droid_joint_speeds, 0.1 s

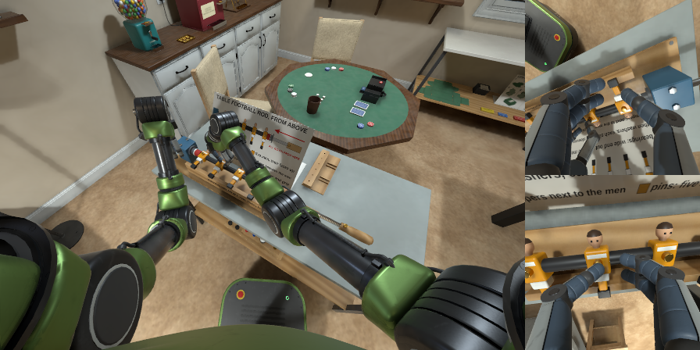R joints -37 46 63 15 -77 155, 611 209 906, -3 -6 -100, -46 -89 7, 20, tips 0 -19 146, 12 18 146, -12 18 146. L joints 15 30 107 -11 -102 -168, 590 379 978, -7 -4 -100, 84 54 -8, 21, tips 0 20 146, 12 -18 146, -12 -18 147. Torso joints 548. Base. Camera 105 6 1543, 57 4 -82, 6 -100 0

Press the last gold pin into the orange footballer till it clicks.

[-0.04, 0.09, 0.34, -0.04, -0.40, 0.14, 0.79, 0.000, 0.000, 0.000, 0.000, 0.000, 0.000, 0.000, 0.000, 0.000, 0.00, -0.01, 0.03, 0.00, -0.02, 0.00, 0.84, 0.000, 0.000, 0.000, 0.000, 0.000, 0.000, 0.000, 0.000, 0.000, 0.001, 0.000, 0.000, 0.00]
